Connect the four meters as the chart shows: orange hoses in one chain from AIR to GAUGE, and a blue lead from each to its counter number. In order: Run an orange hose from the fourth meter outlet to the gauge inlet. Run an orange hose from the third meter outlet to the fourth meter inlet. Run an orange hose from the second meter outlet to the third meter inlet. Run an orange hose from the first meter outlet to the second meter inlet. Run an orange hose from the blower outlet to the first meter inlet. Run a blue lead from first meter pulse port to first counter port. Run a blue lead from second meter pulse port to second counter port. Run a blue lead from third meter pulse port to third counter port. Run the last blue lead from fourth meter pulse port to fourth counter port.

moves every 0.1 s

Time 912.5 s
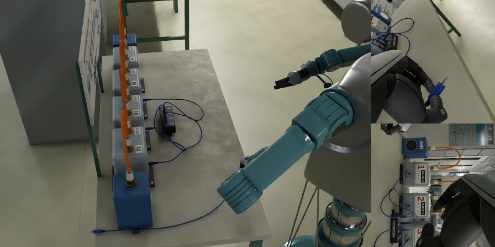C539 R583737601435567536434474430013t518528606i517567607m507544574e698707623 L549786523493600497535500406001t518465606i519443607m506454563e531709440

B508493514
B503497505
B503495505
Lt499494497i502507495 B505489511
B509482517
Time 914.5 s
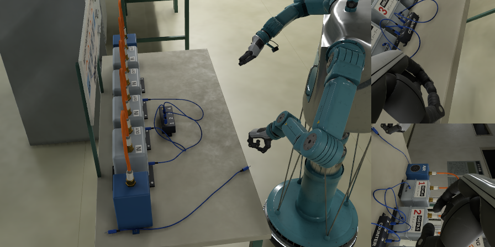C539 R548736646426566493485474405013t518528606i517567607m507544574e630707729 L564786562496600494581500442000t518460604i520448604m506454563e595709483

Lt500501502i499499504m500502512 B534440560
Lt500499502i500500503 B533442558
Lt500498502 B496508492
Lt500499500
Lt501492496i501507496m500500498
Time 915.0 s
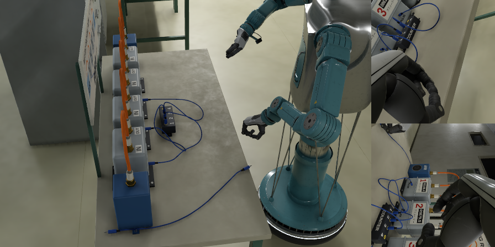C539 R540738661427567487492473404013t518527606i517567607m507544574e617706746 L562785578496600492585499448000t517460607i519448608m506456574e600710498

Lt502486491i502513491m500500497
Lt503484489i503515490m500500497
Lm500500497
Li503513490m500500497
Lm500500497
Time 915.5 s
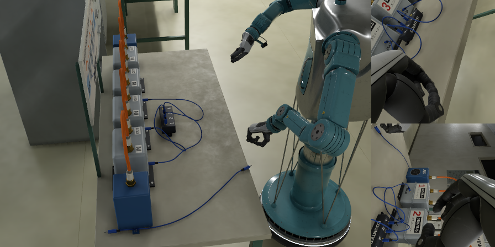C539 R542736650426566488493474404013t518527606i517567607m507544574e617707739 L565786567496600494586500448000t517459606i519449607m507456570e601710491

Lt503485489m500500497
Lt503486489m500500497
Li504512490m500500497 B500500500
Lt503487489i504511490m500500497
Lm500500497
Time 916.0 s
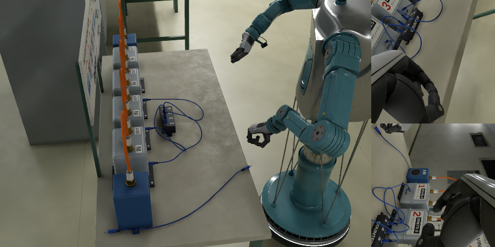C539 R542736650426566488493474404013t518527606i517567607m507544574e617707739 L564786567496600494586500449000t517459605i519449607m507456565e601710491

Lm500499498
Lt502488491i503510492m500499498
L499500498t502488491
L492502489498505502500t501494494i502504496m500500502
L484504479496510503500t500507499i500491500m500503504
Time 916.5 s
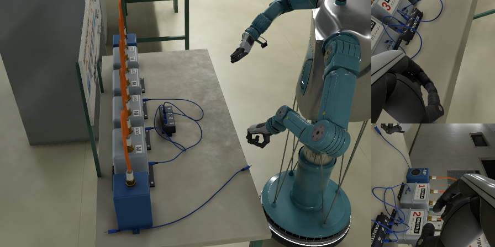C539 R542736650426566488493474404013t518527606i517567607m507544574e617707739 L563786566495600493584500446000t518459604i520449605m507455563e601708491

L480506473495513504500t499516502i498481503m500503508
L479506471496513504500t499518503i497480504m500501508
L479505471496513504500t500512502i498488502
L480505473495513504500i499497500m499498504
L487503482497509503500t501500500
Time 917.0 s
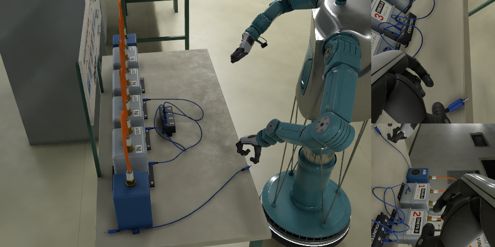C539 R542736650426566488493474404013t518527606i517567607m507544574e617707739 L552789551486598486569500428018t517476606i518430608m507457573e601699487

L495501493499503501500t500499500i499502500
Lt500498500
hold
Li500501500
hold
Lt500499501i500501500
L501501500
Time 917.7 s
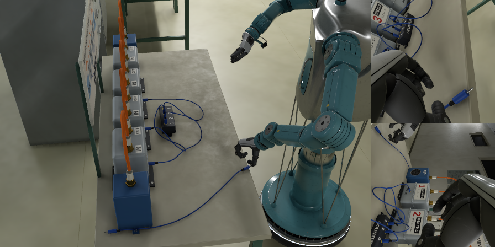C539 R542737650426566488493474404013t518527606i517567607m507544574e617707739 L551789549484598486567500426015t517474606i518432608m506456574e601698487

Lt500499501i500501500
Lt500499500
hold
hold
L501511501500506500500
L502522502500511500500
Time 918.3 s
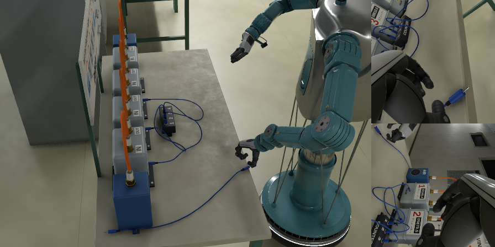C539 R542736650426566488493474404013t518527606i517567607m507544574e617707739 L551793550484598487563500422013t517473607i518433608m506456574e601699487

L502525501500511500500
L502522500499509500500
L501519500499506500500
L501515501500503500500
L500509500
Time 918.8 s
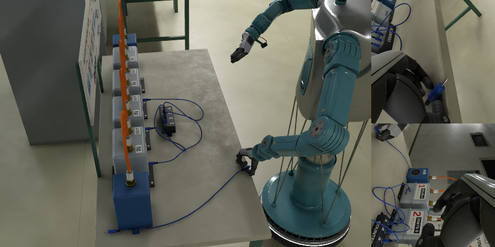C539 R542736650426566488493474404013t518527606i517567607m507544574e617707739 L552802550482598489553500415013t517473607i518434607m506456574e600705490

hold
hold
Lt500498500i500502501
Lt500496500i500504501
hold
Lt500496500i500504501
